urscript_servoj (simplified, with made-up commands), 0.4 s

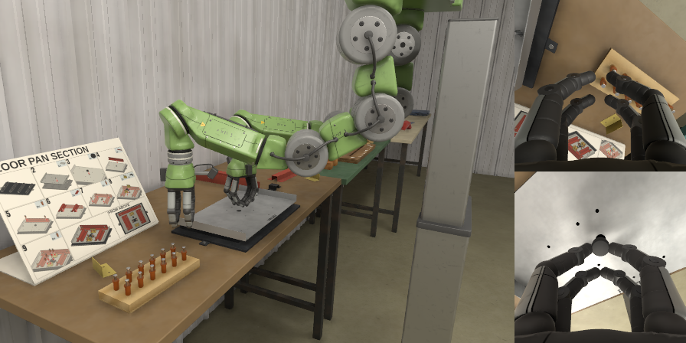R joints -29 -3 54 45 138 121 -73, 478 22 916, -1 -1 -100, -48 -87 1, 18, tips 18 -16 147, 18 18 147, -18 7 143, -18 -7 144. L joints 20 -14 61 62 54 -140 -27, 465 341 970, 0 0 -100, -50 87 0, 13, tips 19 15 147, 18 -14 147, -18 -15 146, -18 14 147. Torso joints 825. Base. Camera -121 1062 1352, 45 -85 -27, -88 -47 2
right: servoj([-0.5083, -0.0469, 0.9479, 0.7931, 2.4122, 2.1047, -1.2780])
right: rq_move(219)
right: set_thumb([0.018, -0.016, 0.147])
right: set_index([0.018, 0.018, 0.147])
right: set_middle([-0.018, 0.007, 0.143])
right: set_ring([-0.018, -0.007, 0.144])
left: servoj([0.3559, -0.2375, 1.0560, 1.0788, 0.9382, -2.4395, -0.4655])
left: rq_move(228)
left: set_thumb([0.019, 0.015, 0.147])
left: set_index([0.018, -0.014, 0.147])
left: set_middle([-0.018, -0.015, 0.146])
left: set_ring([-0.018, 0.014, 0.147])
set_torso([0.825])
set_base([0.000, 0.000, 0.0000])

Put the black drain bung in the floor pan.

right: servoj([-0.5086, -0.0377, 0.9107, 0.7993, 2.4445, 2.0558, -1.2488])
right: rq_move(247)
right: set_thumb([0.018, -0.012, 0.145])
right: set_index([0.018, 0.011, 0.145])
right: set_middle([-0.018, 0.012, 0.145])
right: set_ring([-0.018, -0.012, 0.145])
left: servoj([0.3573, -0.2364, 1.0556, 1.0772, 0.9397, -2.4398, -0.4663])
left: set_thumb([0.019, 0.015, 0.146])
left: set_middle([-0.018, -0.015, 0.147])
left: set_ring([-0.018, 0.015, 0.146])
set_base([0.000, 0.000, 0.0003])
